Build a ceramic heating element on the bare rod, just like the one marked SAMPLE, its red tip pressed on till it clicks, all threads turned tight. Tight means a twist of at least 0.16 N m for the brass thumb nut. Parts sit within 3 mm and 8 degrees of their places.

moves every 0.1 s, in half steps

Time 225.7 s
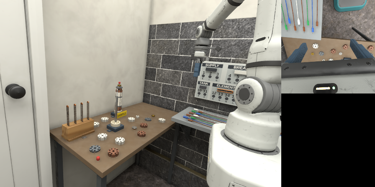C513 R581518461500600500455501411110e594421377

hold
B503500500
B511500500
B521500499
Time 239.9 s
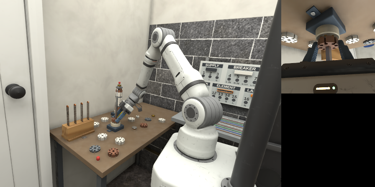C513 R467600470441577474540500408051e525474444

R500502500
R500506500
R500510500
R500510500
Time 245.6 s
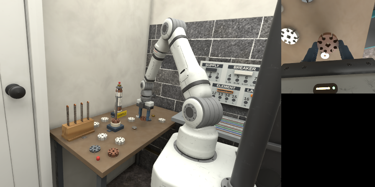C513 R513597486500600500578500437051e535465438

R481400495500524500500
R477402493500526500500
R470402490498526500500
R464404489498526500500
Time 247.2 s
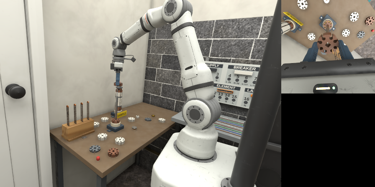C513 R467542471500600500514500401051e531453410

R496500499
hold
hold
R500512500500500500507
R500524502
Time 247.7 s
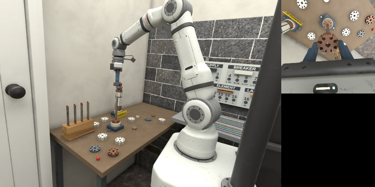C513 R467543471500600500514500401051e531453410

R500532502
R500536500
R500550500
R500560500
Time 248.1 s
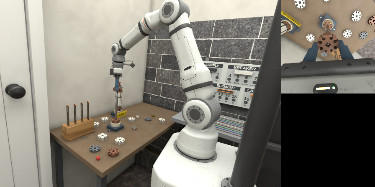C513 R467551471500600500514500401051e528454413

R502556500
R500544500
R500540500501500508500
R500538500498500516500
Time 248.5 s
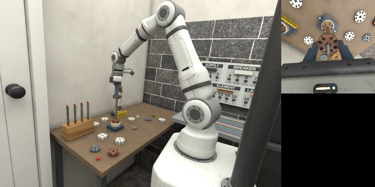C513 R467563471498600500514500401051e526456415

R500526500496500527500
R500516500495500533500
R500514500495500535505
R498516500495500535500
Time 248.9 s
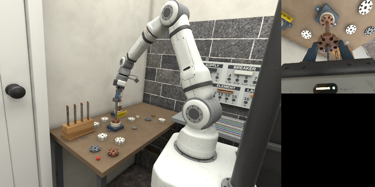C513 R467567471475597496514500401051e530455416

R498514500495500537500
R498514500495500537500
R498522500493500535500
R498530502495500535500
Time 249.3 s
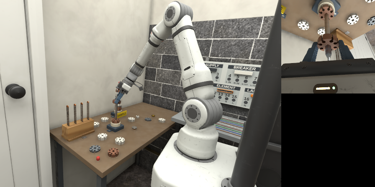C513 R466570471449586492514500401051e534455420

R500554502496500529500
R500582502497500519500
R500596502
R500592502501500504500
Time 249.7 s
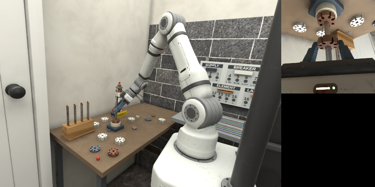C513 R466585471437577491514500401051e530462432

R501570504
R501542504
R501520504500500500500
R501510504
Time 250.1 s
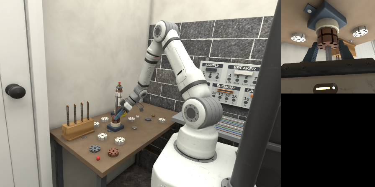C513 R466596471437577491514500401051e526469438

R501504504
hold
hold
R503498504500500500517
hold
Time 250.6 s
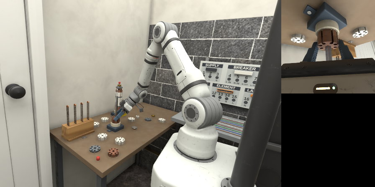C513 R466597471437577490515499401051e526469439

hold
R507496503
R512490502
R524482501
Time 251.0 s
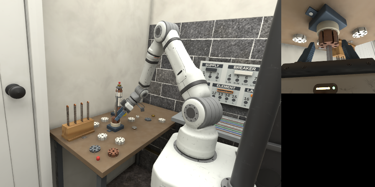C513 R469595471437577491514500401068e527469439

R544472484501496494500
R557466459502490488500
R543470431503484481500
R521484410504480475500
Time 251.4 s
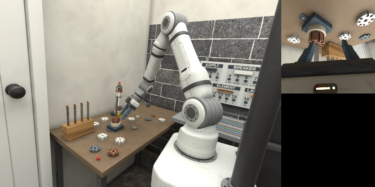C513 R478589461446583487523500403068e533461430

R500498403506478473500
R488508405508478473500
R477516410510478472500
R465522414510478474500
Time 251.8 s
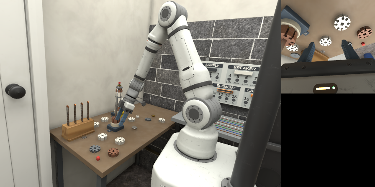C513 R474591441466593487538501408068e528456417

R456528417510480474500
R451534424510480474500
R445536429511480476500
R446536431513480478500
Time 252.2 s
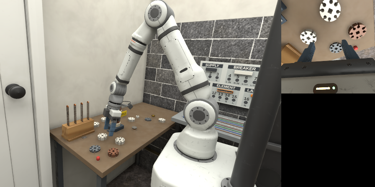C513 R463599424486599491552500415068e514459409

R446536433513480480500
R448534437513482480500
R459526453510488484500
R473516470507492491500
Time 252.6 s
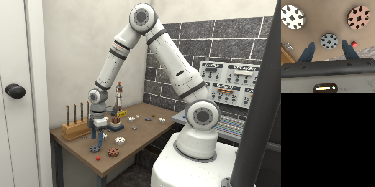C513 R453605412499600499562500421068e500466400

R488506486
hold
R500500500500500500500
hold
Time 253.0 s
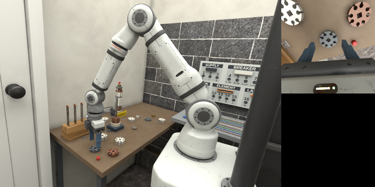C513 R452606411500600500563500422068e498467399

hold
R498510498
R497522496
R497528494
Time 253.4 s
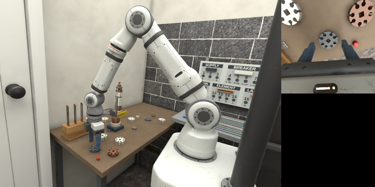C513 R452609411501600500562500422068e497469399

R497528496500498502500
R500522498
R502514500
R500506500
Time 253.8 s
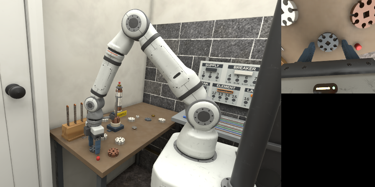C513 R451613410500600500563500422068e493472399

hold
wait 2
R500498500500500500475
hold
hold
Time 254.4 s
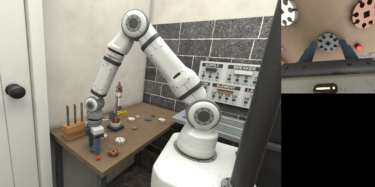C513 R451613410500600500563500422060e493472399

hold
hold
hold
hold
R500500500500500500490
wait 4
R500484500
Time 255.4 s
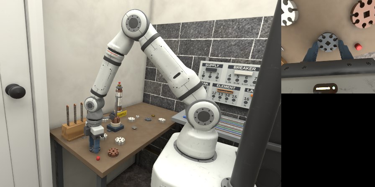C513 R451613410500600500563500422050e493472399

R500464502500502500500
R503436506500506500500
R503414510498510498500
R504402516498512498500
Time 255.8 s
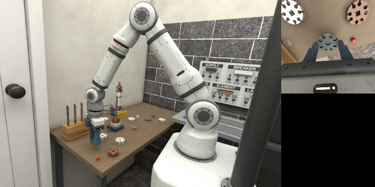C513 R452600412500600500560500420050e502464398

R505400520500514500500
R506400525500516500500
R506402529500516500500
R509406537500516498500
